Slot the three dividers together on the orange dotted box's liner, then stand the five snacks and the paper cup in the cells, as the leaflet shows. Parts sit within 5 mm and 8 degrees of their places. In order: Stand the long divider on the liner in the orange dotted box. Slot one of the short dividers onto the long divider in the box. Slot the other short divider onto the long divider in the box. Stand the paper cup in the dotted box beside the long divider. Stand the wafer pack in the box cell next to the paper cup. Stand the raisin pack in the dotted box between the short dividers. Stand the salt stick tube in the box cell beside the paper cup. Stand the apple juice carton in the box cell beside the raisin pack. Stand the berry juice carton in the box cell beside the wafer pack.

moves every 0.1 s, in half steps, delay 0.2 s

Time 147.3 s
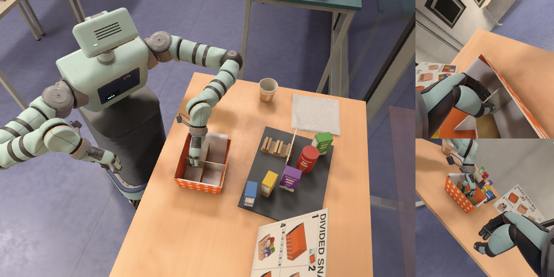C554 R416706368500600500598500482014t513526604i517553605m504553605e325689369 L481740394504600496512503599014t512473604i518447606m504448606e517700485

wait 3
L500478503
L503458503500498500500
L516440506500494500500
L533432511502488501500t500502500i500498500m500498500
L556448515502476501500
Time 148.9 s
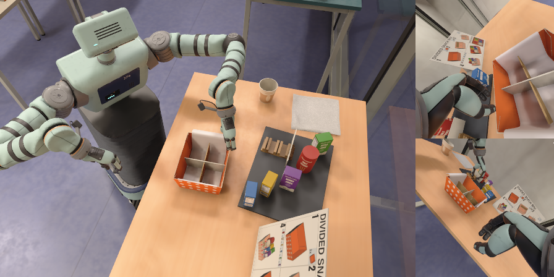C554 R416706368500600500598500482014t513526604i517553605m504553605e325689369 L513722401503600499469502595018t512476604i518445605m504446606e519689497

L585494521500464500500e499490502
L586498520500464500500e498494499
L586498520500466500500
L585504521500466500500
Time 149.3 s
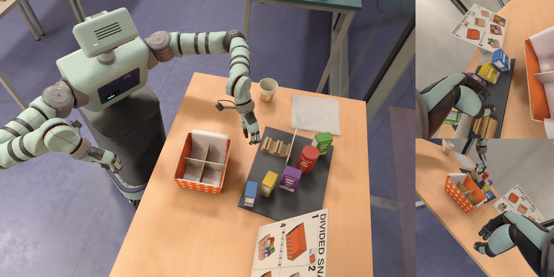C554 R417705368500600500598500482014t513526604i517553605m504553605e325689369 L532722406502600500444501583018t512476604i518445605m504446606e519687500

L585506521500464500500
L586510520500464500500
L585510521500466500500
L581512520498466499500
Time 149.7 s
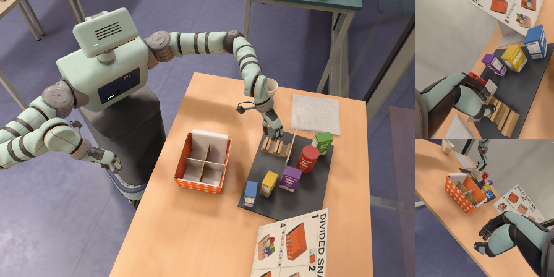C554 R417706368500600500598500482014t513526604i517553605m504553605e325689369 L549722409501600500427500568018t512476604i518445605m504446606e519688499

L572512518500470497500
L555510513501478498500
L537504509500484500500
L517500504498492499500
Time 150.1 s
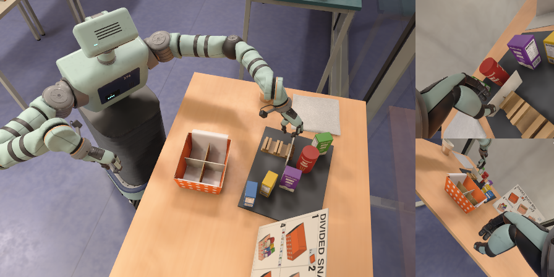C554 R417705369500600500598500482014t513526604i517553605m504553605e325689369 L570726414499600500410499544018t512476604i518445605m504446606e519690493

L502498501500498497500
hold
hold
hold
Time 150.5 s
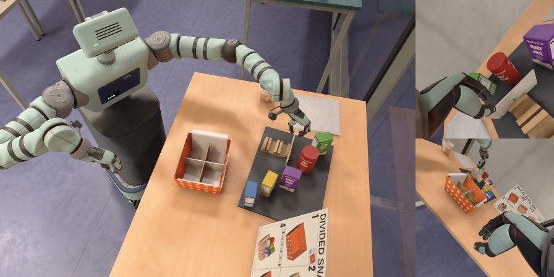C554 R417706368500600500598500482014t513526604i517553605m504553605e325689369 L575727415499600500407499538018t512476604i518445605m504446606e518691490

hold
hold
L496496502
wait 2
L496510502
L496522502
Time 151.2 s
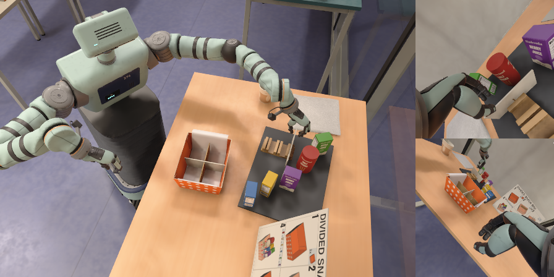C554 R417705369500600500598500482014t513526604i517553605m504553605e325689369 L575727415500600500407500538018t512476604i518445605m504446606e518691490

L497532503
L497536503
L499530502
L499522502
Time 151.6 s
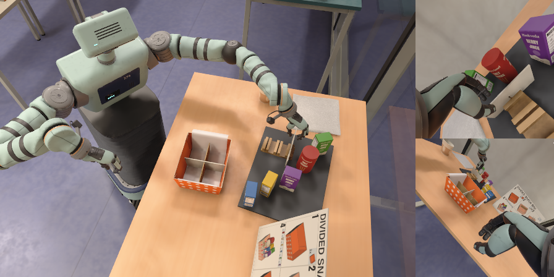C554 R417706368500600500598500482014t513526604i517553605m504553605e325689369 L575733415500600501407500538018t512476604i518445605m504446606e518693490

L497510503
hold
L497498503
Lt500497500i500503500m500504500
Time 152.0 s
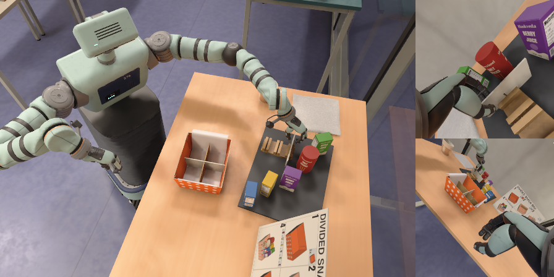C554 R417706368500600500598500482014t513526604i517553605m504553605e325689369 L575737415500600500407500538018t512476604i518445605m504446606e519695491

Lt500495500i500506500m500506500
Lt500495500m500506500
Lt500495500i500506500m500506500
Lt500496500i500506500m500506500
Lt500496500i500506500m500506499
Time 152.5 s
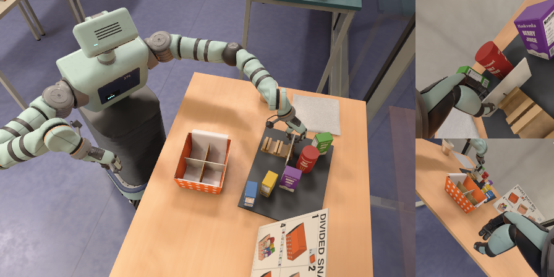C554 R417706368500600500598500482014t513526604i517553605m504553605e325689369 L575738415500600500407500538009t512472604i518450606m504451606e519696491

Lt500495500i500505499
Lt500498499i500503499m500502499
Lt501494498i500504498m500502499
hold
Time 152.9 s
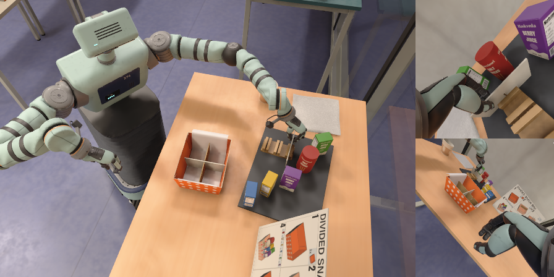C554 R417706368500600500598500482014t513526604i517553605m504553605e325689369 L575737415500600500407500538000t512469605i518456606m504456606e519696491

Lt501493498i500504499m500503499
L497492503
L497476503
L496456502
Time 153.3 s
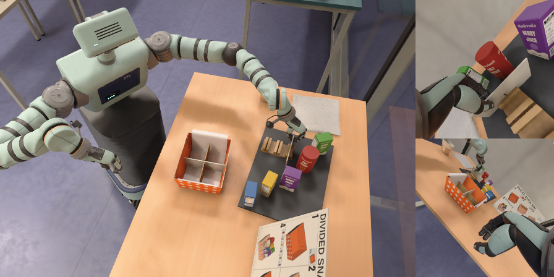C554 R417706368500600500598500482014t513526604i517553605m504553605e325689369 L575737415500600500407500538000t513468605i518456606m504456606e519696491

L484436500500506500500e494470495
L467424498500514500500
L444438494500524500500
L428460491500532500500
